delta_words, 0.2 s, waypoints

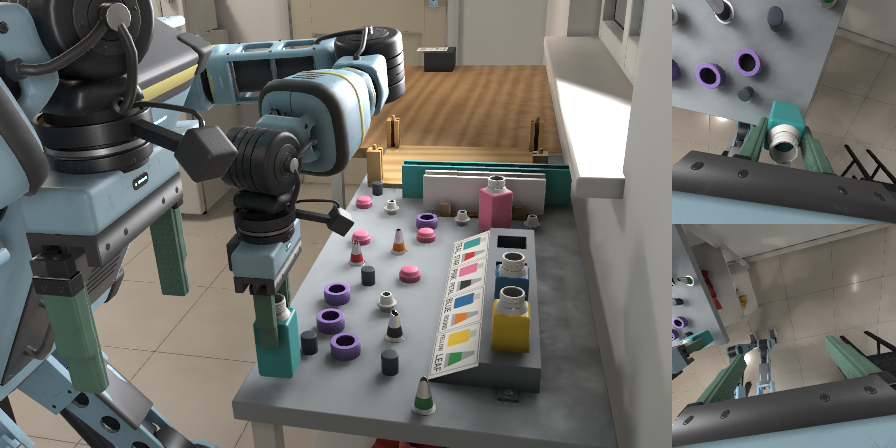R -155 245 398, 0 100 0, -23 0 -97, 110. L -96 430 676, -1 100 -1, -21 -1 -98, 43. Base. Camera 515, -2 41 91, 100 5 0

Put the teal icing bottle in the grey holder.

R left 1 away 1 L right 60 up 40 away 50 tipaway 0 close 6 B499500500
